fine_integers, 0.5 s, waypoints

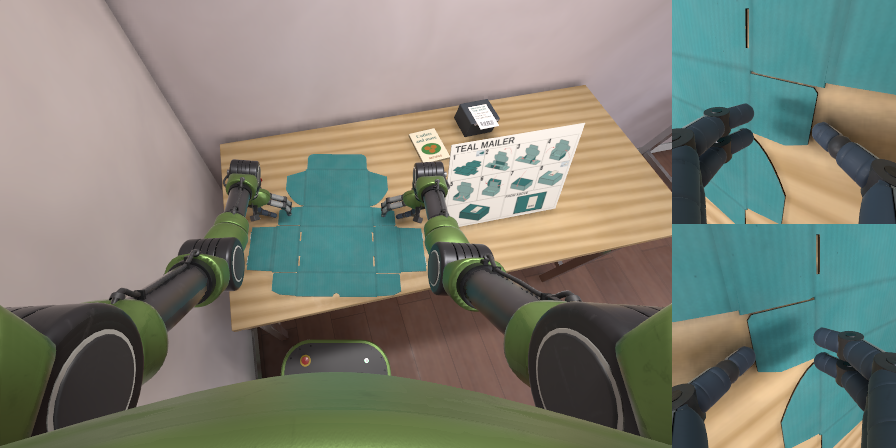R 587 -192 813, 1 54 -84, 1 84 54, 49, tips 0 -33 145, 12 33 147, -12 33 147. L 592 188 813, 0 -54 -84, 1 84 -54, 49, tips 0 33 146, 12 -33 147, -12 -33 147. Base. Head 0 64. Camera 94 0 1747, 44 0 -90, 0 -100 0
58737,-19197,81290,166,30097,8840,4879,0,-3303,14502,1152,3286,14673,-1151,3287,14673,59215,18837,81311,-117,-30151,8766,4875,0,3276,14560,1151,-3309,14667,-1152,-3309,14667,0,0,0,-10,11171

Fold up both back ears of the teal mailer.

58728,-17277,82359,152,30086,8930,5465,0,-3832,14591,1151,3301,14698,-1151,3302,14698,59083,16919,82266,-127,-30078,8885,5559,0,3907,14658,1152,-3319,14695,-1151,-3319,14695,5,4,2,-11,11170
